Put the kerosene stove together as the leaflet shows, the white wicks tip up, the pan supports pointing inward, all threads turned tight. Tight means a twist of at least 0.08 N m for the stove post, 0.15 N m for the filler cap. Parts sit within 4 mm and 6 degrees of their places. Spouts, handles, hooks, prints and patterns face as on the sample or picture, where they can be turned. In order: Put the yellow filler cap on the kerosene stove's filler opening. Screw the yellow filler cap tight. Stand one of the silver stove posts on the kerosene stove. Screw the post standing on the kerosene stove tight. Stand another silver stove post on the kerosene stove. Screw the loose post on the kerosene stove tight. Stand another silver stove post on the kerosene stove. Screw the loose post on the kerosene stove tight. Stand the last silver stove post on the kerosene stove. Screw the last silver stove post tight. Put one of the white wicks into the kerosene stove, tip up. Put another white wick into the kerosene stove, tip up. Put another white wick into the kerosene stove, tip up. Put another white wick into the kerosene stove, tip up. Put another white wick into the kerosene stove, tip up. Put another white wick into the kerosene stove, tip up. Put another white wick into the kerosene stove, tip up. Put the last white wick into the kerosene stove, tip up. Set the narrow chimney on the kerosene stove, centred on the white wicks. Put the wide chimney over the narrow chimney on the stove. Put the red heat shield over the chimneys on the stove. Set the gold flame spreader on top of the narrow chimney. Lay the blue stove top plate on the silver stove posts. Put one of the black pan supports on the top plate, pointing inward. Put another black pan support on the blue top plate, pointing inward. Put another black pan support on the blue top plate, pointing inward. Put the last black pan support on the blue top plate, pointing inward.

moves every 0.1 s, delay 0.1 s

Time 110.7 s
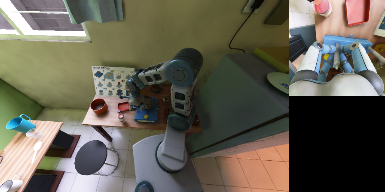C553 R489662345500600500558500582016t500483655i517500655m500518655r482500655e536551315 E489552

R500500500500444500500
R501500500500444500500
R500500500500443500500
R500500500500443500500
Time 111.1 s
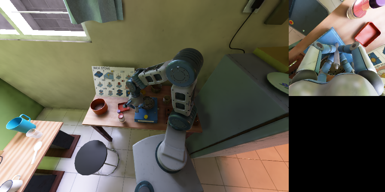C553 R490663345500600500479500598016t500483655i517500655m500518655r482500655e536551315 E489552

R500500500500444500500
R500500500500444500500
R500500500500443500500
R500500500500443500500
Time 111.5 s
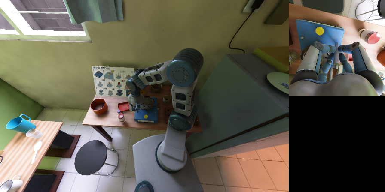C553 R489663345500600500414500551016t500483655i517500655m500518655r482500655e536551316 E489552

R500499500500444500500
R500499500501444500500
R500500500501443500500
R500500500500443500500e502503500
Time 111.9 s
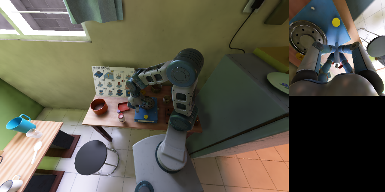C553 R489662345500600500404500472016t500483655i517500655m500518655r482500655e537551315 E489552

R500500500500443500500
R500500500500444500500
R499500500501444500500t500499501i502500501m500501501r498500501
R500500501501443500500t500497501i504500501m500503501r497500501
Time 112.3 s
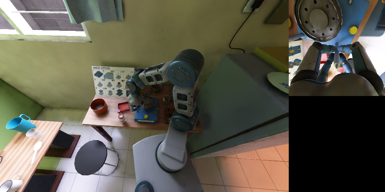C553 R489662345500600500456500410016t500483655i517500655m500518655r482500655e537552315 E489552

R501500501500443500500t500497501
R500500500500444500500t500497501i503500501m500503501r497500501
R500500500500444500500t500497501i503500501m500503501r497500501
R500500500500447500500t500497501m500503501r497500501
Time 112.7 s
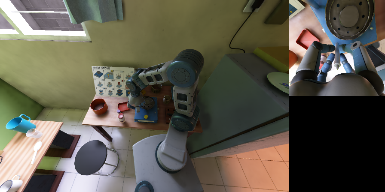C553 R489662345500600500536500407022t500479656i521500656m500521656r479500656e537552315 E489552

R500500500500466500500i502500501
Rm500502501
Rt500499501r499500501
hold
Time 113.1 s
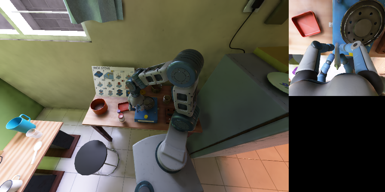C553 R489662345500600500570500428028t500476657i523500657m500524657r477500657e537552316 E489552

R500500500500500500500
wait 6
R501501500500503500500t500512500i489500500m500489500r511500500
R501501501500506500500t500506497i491500496m500492496r510500496
R500500501500510500500t500504500i496500500m500497500r504500500
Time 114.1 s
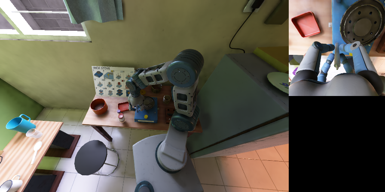C553 R490662345500600500568500427019t500481658i519500658m500520657r480500658e537552315 E489552

R500500500500516500500t500504500i496500500m500496500r505500500
R500500500500532500500t500502502i503500502m500503502r498500501
R500500500500547500500t500505500m500503501
R500500500500553500500t500507496i488500494m500488494r513500493
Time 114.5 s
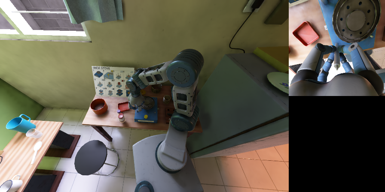C553 R490662345500600500538500408014t500485658i517500657m500518657r483500658e537552316 E489552

R500500499500555500500t500515490i474500484m500474485r526500484
R501500499500555500500t500520485i467500477m500467478r533500477e501502500
R500499499500555500500i469500478m500470479r530500479
R500499499500555500500t500520487i467500477m500469478r531500478
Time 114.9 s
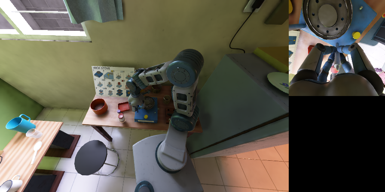C553 R490663345500600500460500408008t500487656i515500656m500515656r487500656e537552315 E489552

R500499499500556500500t500520487
R500499499500556500500i467500476m500469478r531500477
R499499500499555500500
R499499500499555500500
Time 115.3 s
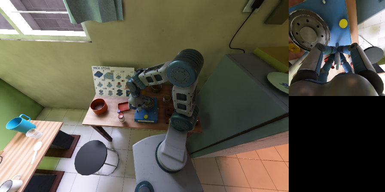C553 R490663345500600500406500466008t500487655i514500656m500515656r487500655e537551315 E489552

R499499500500555500500
R499499500500555500500
R498499500500555500500
R498499500500555500500e502502500
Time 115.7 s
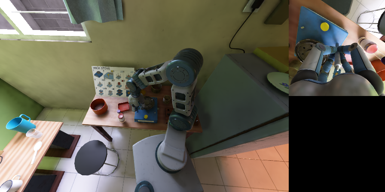C553 R490663345500600500410500544008t500487655i514500656m500515656r487500655e536551316 E489552

R498499500500555500500
R498499501500556501500
R498499501500556500500
R499499501500555500500i467499476r531499477
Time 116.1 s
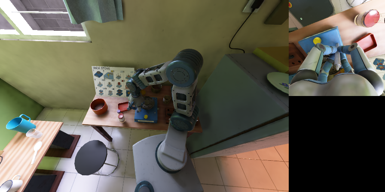C553 R490663345500600500470500595008t500487655i514500656m500515656r487500655e537552316 E489552

R499499501500555500500i467499476r531499477
R499499502501555500500i467499475r531499477
R499499502501556500500i467498475r531498477
R499499502500556501500i467498476r532498477
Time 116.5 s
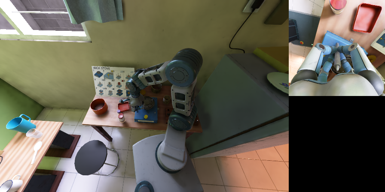C553 R490663345501600500547500588008t500487655i514500656m500515656r487500655e536551316 E489552

R499499502500556501500i467498476r532498477
R500499502500555500500i467498476r532498477
R500499502500555500500i467498476r532498477
R500499502500556500500t500519488i467498476m501468477r532498477
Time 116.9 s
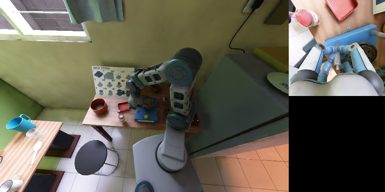C553 R490663345500600499596500527008t500487655i514500656m500515656r487500655e535551316 E489552

R500499501501552500500i467498476m501468477r532498477
R501499501501533500500i467498476m501468477r532498477
R501499501500513500500i467498476m501468477r532498477
Ri467498476m501468477r532498477
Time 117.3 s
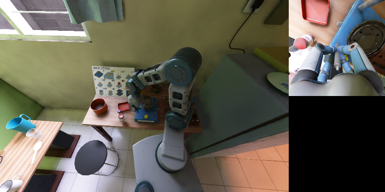C553 R489663345500600500595500468008t500487655i514500656m500515656r487500655e535550315 E489552

Ri467498476m501468477r532498477
Ri467497476m501468477r532497477
R501499501500498500500t500510494i482498489m500483490r517498490
R501499501501497500500t500501500i499500500m500501500r499500500
R501499501501484500500t500498500i502500500m500502500r498500500
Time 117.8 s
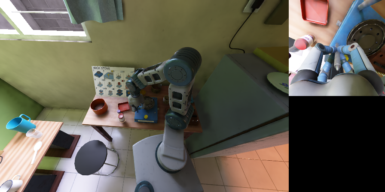C553 R489663345500600500595500469009t500487656i515500656m500515656r487500656e535550316 E489552

R501499501500464500500t500496500i504500500m500504500r496500500
R501499501500449500500t500496499i504500499m500504499r496500499e505503501
R501500500500443500500m500503500
R501500500500443500500t500498500i502500500m500501500
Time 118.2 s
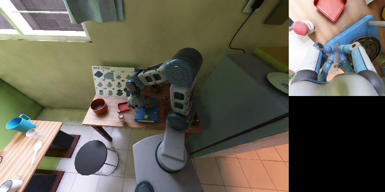C553 R490663345500600500597500522018t500483656i519500656m500519656r482500656e536550315 E489552

R499500500500443500500t500498500r499500500
R500500500500443500500t500497501i502500501m500501501r498500501
R500500500500444500500m500502501r497500502
R500500500500444500500t500497502i503500501r497500502
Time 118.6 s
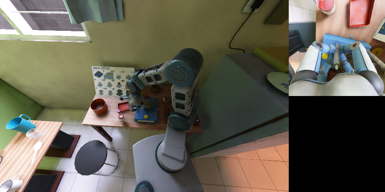C553 R490663345500600500549500587022t500480656i520500656m500521656r480500656e536551316 E489552

R500500500500443500500m500502501
R500500500500443500500t500498501r498500501
R500500500500444500500
R500500500500444500500
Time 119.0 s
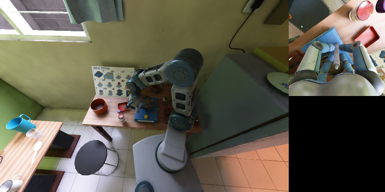C553 R489663345499600500469500595026t500477658i522500657m500522657r478500657e536551316 E489552

R500500500500443500500
R500500500500443499500
R500500500501444499500
R500500500500444500500
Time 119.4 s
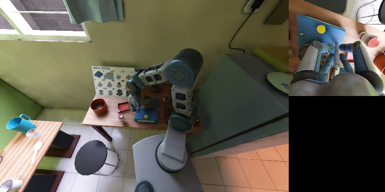C553 R490663345500600500409500542026t500477658i523500657m500522657r477500658e536551316 E489552

R500500500500443500500
R500499500500443500500
R500499500500444500500
R500500500500444500500
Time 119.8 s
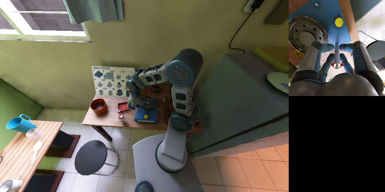C553 R490663345500600500408500462026t500477658i523500657m500522657r477500658e536551316 E489552

R500500500501443500500
R500500500501443500500
R501500500500444500500
R500500500500444500500
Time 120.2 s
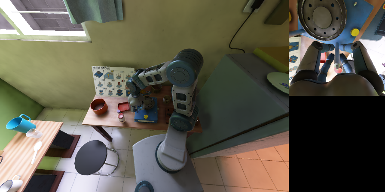C553 R489663345500600500466500406026t500477658i523500657m500522657r477500658e537551316 E489552

R500500500500444500500
R500500500501443500500e503503499
R500500500500443500500
R501500499500456500500
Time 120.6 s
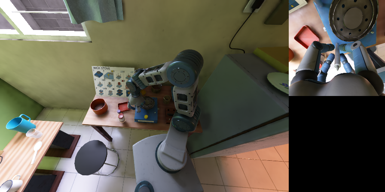C553 R490663345500600500546500411026t500477658i523500657m500522657r477500658e537552316 E489552

R499500500500478500500
hold
hold
hold
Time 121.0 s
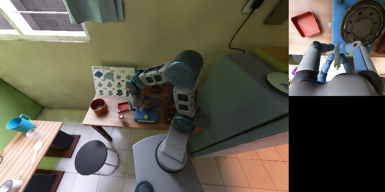C553 R489663345500600500570500428026t500477658i523500657m500522657r477500658e537552316 E489552

R500500500500503500500t500506500i495500500m500494500r506500500
R501500500500506500500t500504499i497500499m500497499r504500499
R500500500500510500500t500510495i485500493m500484492r516500492
R500500500500517500500t500505500i496500500m500495500r505500500
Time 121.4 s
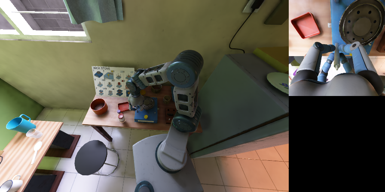C553 R490663345500600500565500424019t500481657i520500657m500519657r481500657e537552316 E489552

R500500500500532500500t500502501m500498501
R500500500500546500500t500499500i498500499m500496498r504500498
R500501500500553500500t500509493i482500489m500481488r519500488
R500501500500555500500t500518487i470500479m500470478r530500477
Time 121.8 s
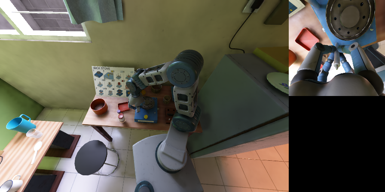C553 R490663345500600500520500402012t500484656i516500656m500515656r485500657e537552316 E489552

R500500501500556500500t500519488i470500478m500469478r531500477
R500500501500556500500m500470478
R500499500500556500500t500517489
R500499500500555500500
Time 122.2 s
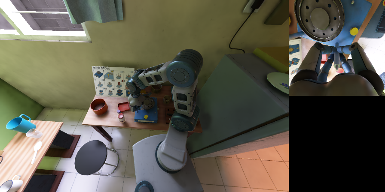C553 R490663345500600500442500418009t500486654i514500655m500514655r487500655e537552316 E489552

R500499500500555500500
R500499500500555500500e502501499
R500499500500555500500
R500499500500555500500
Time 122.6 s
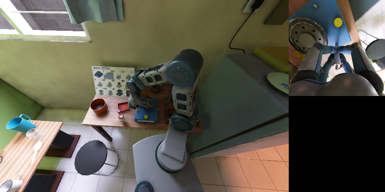C553 R490663345500600500401500485009t500486654i514500655m500514655r487500655e537551316 E489552

R500499500499556500500
R500499500500556500500
R500499500500555500500
R500499500500555500500
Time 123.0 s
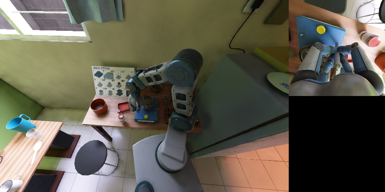C553 R490663345500600500421500561009t500486654i514500655m500514655r487500655e536551316 E489552

R500499500500555501500
R500499500500555501500
R500499500500555500500
R499499501499555500500
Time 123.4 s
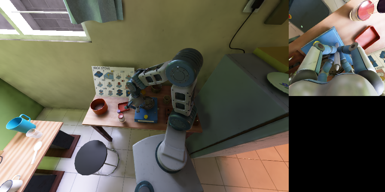C553 R490663345500600500489500599009t500486654i514500655m500514655r487500655e536551316 E489552

R499499501500556500500e502501500
R500499500500556501500
R500499500500555501500t500516491
R499500501500555500500
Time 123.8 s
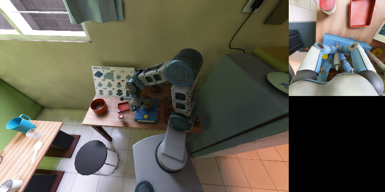C553 R490663345500600500565500576009t500486654i514500655m500514655r487500655e536551316 E489552

R499499501500555500500
R500499501500555500500
R500500501500555500500
R500500501500552500500
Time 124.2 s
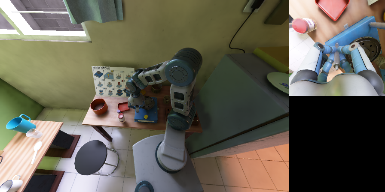C553 R490663345500600500600500507009t500486654i514500655m500514655r486500655e535551316 E489552

R500499501501533500500
R500499501501513500500
hold
hold
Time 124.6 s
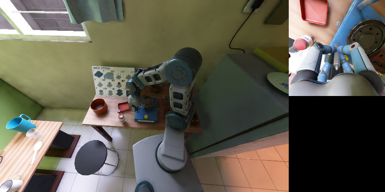C553 R490663345500600500595500467009t500486654i514500655m500514655r487500655e535550316 E489552

R500499501500498500500t500512493i477500485m500477485r524500484
R500499501500493500500t500504498i492500496m500492496r508500496
R500499501500477500500t500499500i501500500m500501500r499500500
R500500501500461500500t500497500i503500500m500503500r497500500
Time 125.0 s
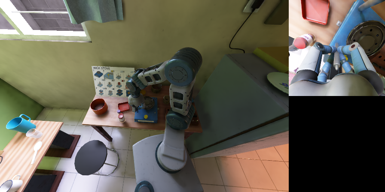C553 R490663345500600500597500475010t500485654i515500655m500514655r486500656e535550316 E489552

R500500501500453500500t500497500i503500500
R500500500500451500500
R500500500500452500500t500499500
R500500500500452500500
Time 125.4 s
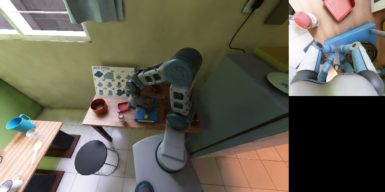C553 R489663345500600500592500540016t500482655i518500655m500517655r483500656e535550316 E489552

R500500500500452500500t500501500
R501500500500452500500
R501500500500452500500
R500500500500452500500
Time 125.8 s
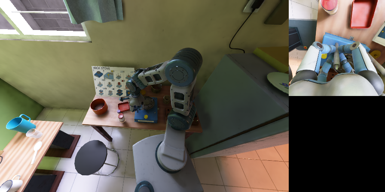C553 R490663345500600500544500590015t500483655i518500655m500517655r483500656e536551316 E489552

R500500500500452500500
R500500500500456500500
R500500500500472500500
R500500500500489500500
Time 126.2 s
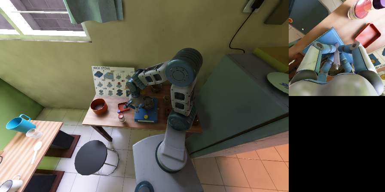C553 R490663345500600500481500598015t500483655i518500655m500517655r483500655e536551316 E489552

hold
hold
R500500500500503500500t500500503i499500502m500500502r501500502
R500500500500506500500t500505503i494500502
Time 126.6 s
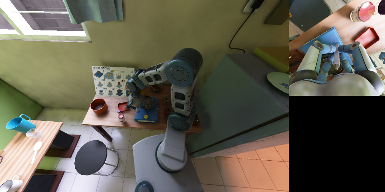C553 R490663345500600500477500597015t500483655i518500655m500517655r483500655e536551316 E489552

R500499500500511500500t500501502
R500499500500513500500t500499500i497500501m500497501r504500501
R500500501500510500500i502500500m500496500r505500500e502503501
R500501501500508500500r501500500
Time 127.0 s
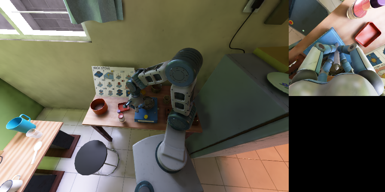C553 R490663345500600500492500600014t500483657i515500658m500516657r484500658e536551316 E489552

R500501500500516500500t500507497i489500495m500492496r510500495
R499501500500526500500t500516492i475500486m500480487r522500486
R500500500500532500500t500519490i471500483m500476484r527500482
R500499500500534500500t500519489i471500481m500474482r530500480
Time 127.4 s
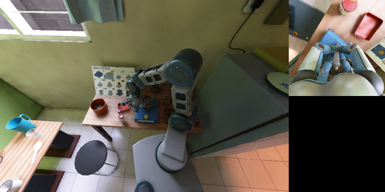C553 R490663345500600500520500598009t500485656i514500657m500513656r486500657e536551316 E489552

R500499500500534500500m500475483r529500481
R500499500500532501500t500520488i469500479m500472480r531500478
R500500500500491500500t500521487i467500477m500471479r533500476
hold
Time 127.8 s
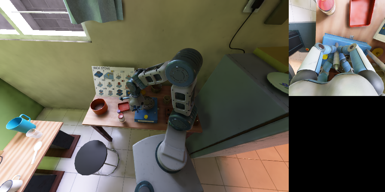C553 R490663345500600500557500582008t500485656i513500657m500513656r486500657e536551316 E489552

hold
hold
hold
R500500500500505500500t500523485i465500474m499468476r536500473
R500500500500509500500t500524485i464500473m499468475r537500472
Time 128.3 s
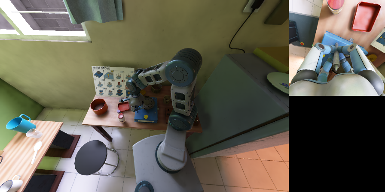C553 R490664345500600500541500591008t500485656i513500657m500513656r486500657e536551316 E489552

R500500500500509500500m499468476r536500473
R500500500500506500500m499468476r535500473
R500500500500504500500
hold
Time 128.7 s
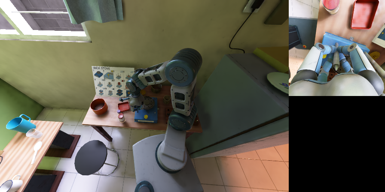C553 R490664345500600500549500587008t500485656i513500657m500513656r486500657e536551316 E489552

Rt500523486i465500474m499469477
Rm499469477
Rm499469477
R500499500t500512494i481500489m499483490r519500489
Rt500500499i499500500m500499500r499500500
Rt500498500i502500500m500502500r498500500
R500499500t500496500i504500500m500504500r496500500
Rt500494500i508500499m500507499r494500499
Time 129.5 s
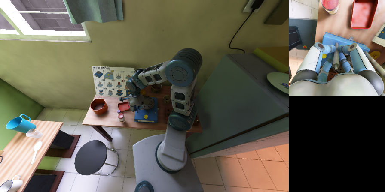C553 R490663345500600500550500586013t500483656i515500657m500515657r483500658e536551316 E489552

Rt500493500i508500499m500508500r493500499
Rt500496501i506500500m500506501r495500500
Rt500499501
hold
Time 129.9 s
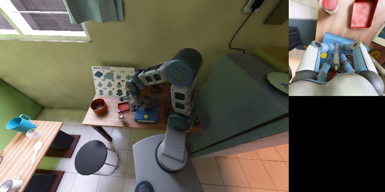C553 R490663345500600500551500586027t500477657i523500657m500523657r477500657e536551316 E489552

R500499500
R500493500
R500484500
R500473500
R500464500
